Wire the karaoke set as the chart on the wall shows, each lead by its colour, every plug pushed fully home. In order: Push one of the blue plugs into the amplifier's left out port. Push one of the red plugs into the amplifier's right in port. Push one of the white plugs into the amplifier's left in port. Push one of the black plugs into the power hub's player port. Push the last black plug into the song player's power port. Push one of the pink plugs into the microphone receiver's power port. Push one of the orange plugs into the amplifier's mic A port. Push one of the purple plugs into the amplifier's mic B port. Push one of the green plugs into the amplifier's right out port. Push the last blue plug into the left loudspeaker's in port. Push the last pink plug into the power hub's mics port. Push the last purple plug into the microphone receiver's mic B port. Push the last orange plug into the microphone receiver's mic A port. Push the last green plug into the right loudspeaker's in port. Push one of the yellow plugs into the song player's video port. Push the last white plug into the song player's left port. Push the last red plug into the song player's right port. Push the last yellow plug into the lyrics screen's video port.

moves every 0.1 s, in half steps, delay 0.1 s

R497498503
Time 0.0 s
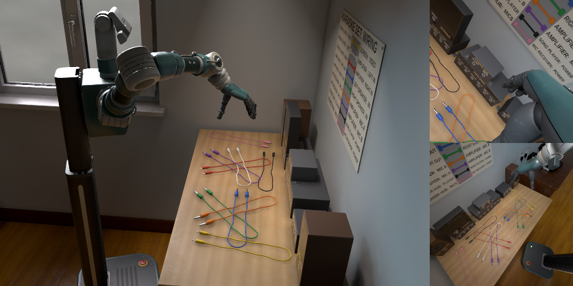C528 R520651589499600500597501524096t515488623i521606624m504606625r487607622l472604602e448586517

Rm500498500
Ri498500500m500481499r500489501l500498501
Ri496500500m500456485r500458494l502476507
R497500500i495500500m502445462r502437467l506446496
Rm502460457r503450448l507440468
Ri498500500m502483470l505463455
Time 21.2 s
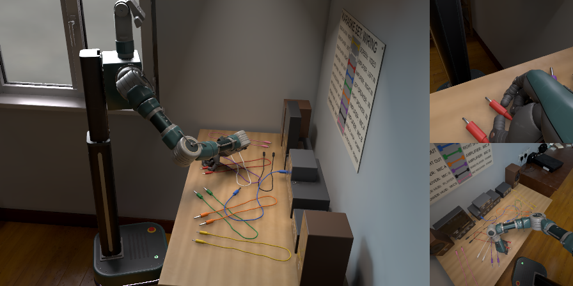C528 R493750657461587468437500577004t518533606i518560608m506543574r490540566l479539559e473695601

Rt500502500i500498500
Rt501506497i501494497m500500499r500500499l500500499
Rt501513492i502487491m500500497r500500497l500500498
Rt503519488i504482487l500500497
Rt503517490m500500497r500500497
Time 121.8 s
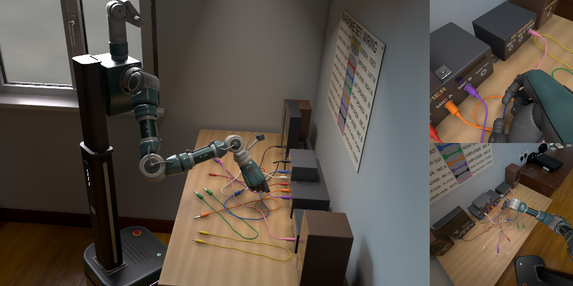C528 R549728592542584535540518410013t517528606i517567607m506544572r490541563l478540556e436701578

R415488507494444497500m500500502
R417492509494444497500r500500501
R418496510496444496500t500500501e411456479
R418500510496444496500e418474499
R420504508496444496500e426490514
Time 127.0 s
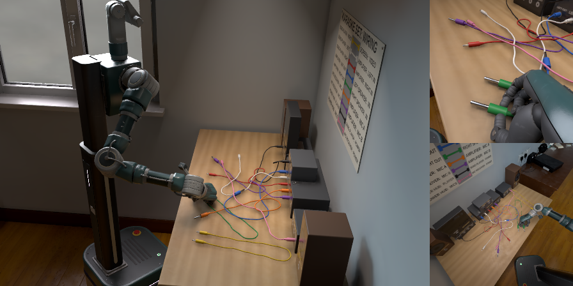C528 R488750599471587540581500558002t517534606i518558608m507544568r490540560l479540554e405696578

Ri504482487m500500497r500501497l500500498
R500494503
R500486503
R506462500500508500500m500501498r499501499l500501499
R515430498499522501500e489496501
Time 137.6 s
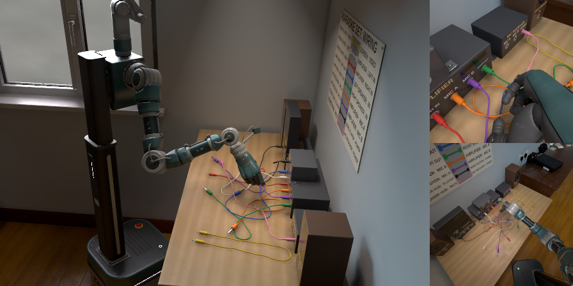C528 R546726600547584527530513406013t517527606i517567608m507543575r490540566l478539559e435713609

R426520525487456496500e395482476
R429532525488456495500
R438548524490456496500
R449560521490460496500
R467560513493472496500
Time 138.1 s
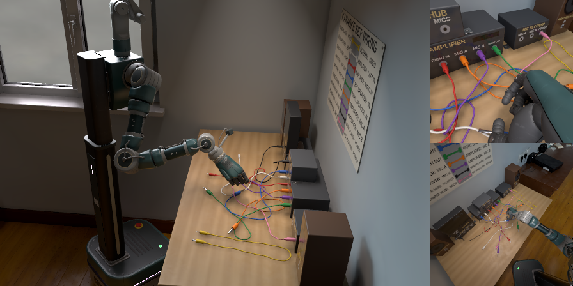C528 R528734607537586534565503424013t517527606i517567608m507543575r490540566l478539559e410708605

R482548508497486497500
R493528505
hold
hold
hold
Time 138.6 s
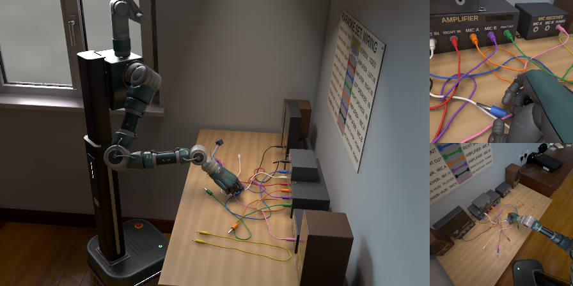C528 R524742608535587536572500430013t517527606i517567608m507543575r490540566l478539559e406707605

hold
hold
R503500503
hold
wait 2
R501500501504514504500e511510512
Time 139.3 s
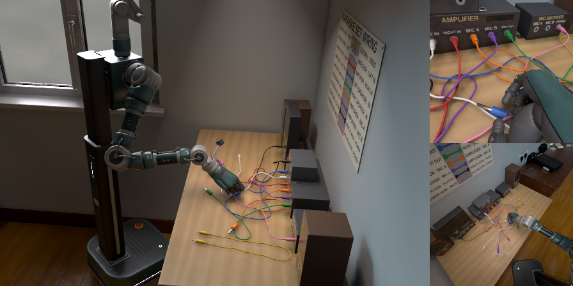C528 R525742608535587536572500430013t517527606i517567608m507543575r490540566l478539559e407707606

R503502500509528508500e519516515
R506504500512538508500e526520516
R507506501513542509500
R507504501513544509500
R506506503515540508500e535522524
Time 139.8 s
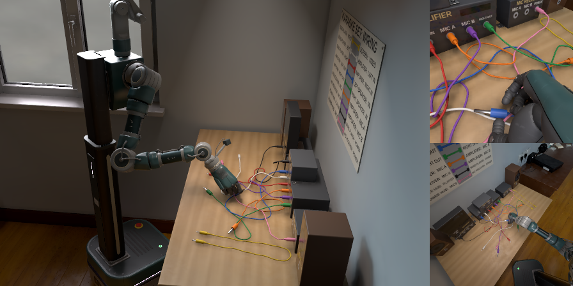C528 R526744607540586533545513412013t517527606i517567608m507543575r490540566l478539559e413714613

R504512501509524505500e521502497
R501518499e506494487
R497520500500502500500e500496492
R499518501e499500499
R499516501
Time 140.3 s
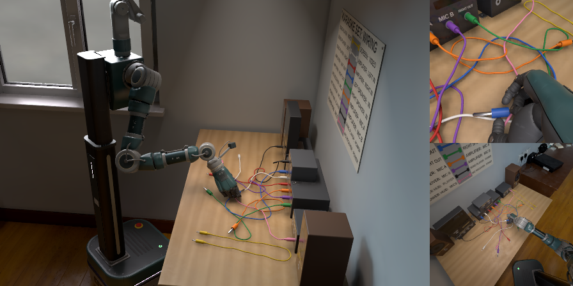C528 R527748607542585532534517408013t517527606i517567608m507543575r490540566l478539559e415714612

R500516503
R499512501
Rm499500500
hold
hold
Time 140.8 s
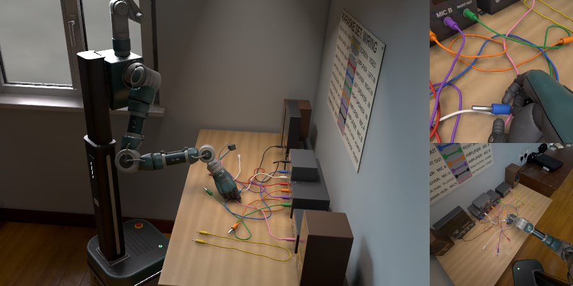C528 R527749607542585531534517408013t517527606i517566608m506543574r490540566l478539559e415714613

R500504503t500501500i500499500
R499502504t500505500i500495500
hold
R499502501i500495500
Ri500501500
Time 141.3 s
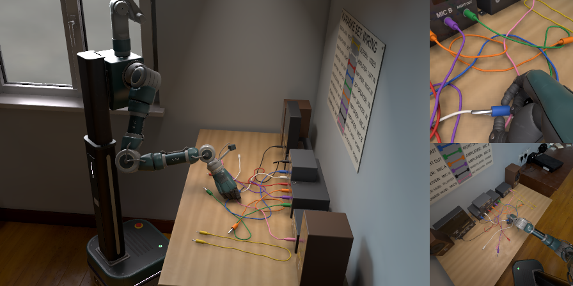C528 R527749607542585531534517408007t517531606i518563608m506543574r490540566l478539559e415714613

Rt500502500
Rt501505497i502492496m500500499r500500499
Rt502512493i503483492m501500497r500500497l501501498
Rt503518489i504479487
R499500504t502518490i504481489m500500497r500500497l501501497
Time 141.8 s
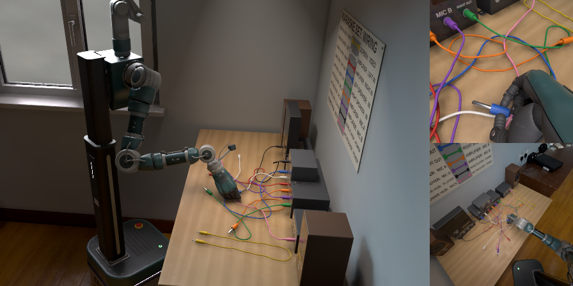C528 R527750607542585531534517408002t519534605i518559606m507543572r490540563l479540557e415714613

R499498504m500500497r500500497
Rt501518489m500500497r500500497l500500498
R499496501t501519488i504480487m500500497r500500497l500500498
Rm500500497l500500498
R499498501t502520487m500500497r500501497l500501498
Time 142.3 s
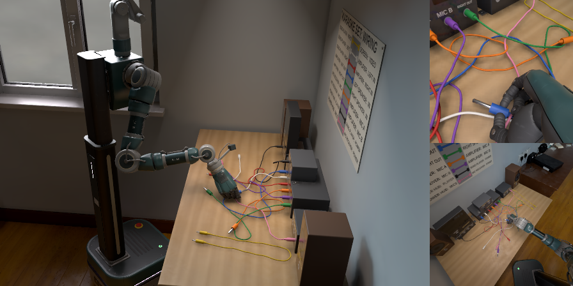C528 R527749607542585532534517408001t519535606i519559608m506544567r490540559l479540554e415714613

Ri504479486m500500497l500501498
hold
Rm500501498r500501499l500501498
hold
R500494503
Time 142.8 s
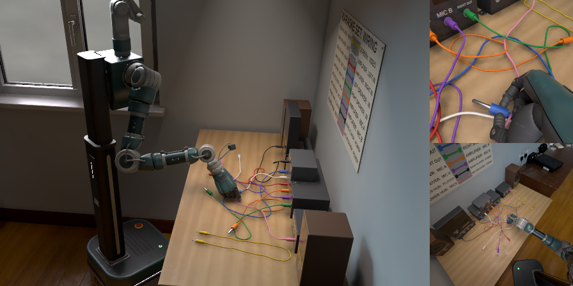C528 R527749607542585532534517408001t519535607i518559609m506544564r490541557l478542551e415714613

R500482503t502521486m500501499r499501499
R504456520501502501500
R509424546504504501500
R517412574509508502500e558512507
R523424596510510504500e577518519
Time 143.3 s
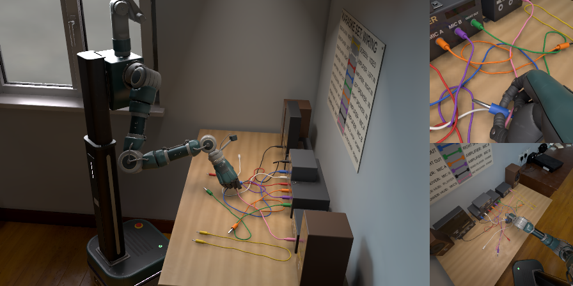C528 R529736616542584533531521407002t519535607i518559609m506545563r490542556l478542551e421716614

R527442610512512505500e587522535
R529456617512512505500e590522549
R529466620511510502500e589520559
R530474622511510502500e584518568
R532480623511510502500e582512576
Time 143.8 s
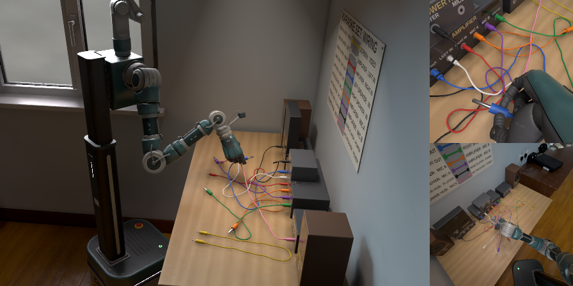C528 R536725646543582537521531407002t519535607i518559609m506545563r490542556l478542551e443721627

R533486621511510502500e574506583
R533492621511510502500e565502586
R533496621513510504500e557498589
R533500621513510501500e550494591
R535504620513510501500e542490591
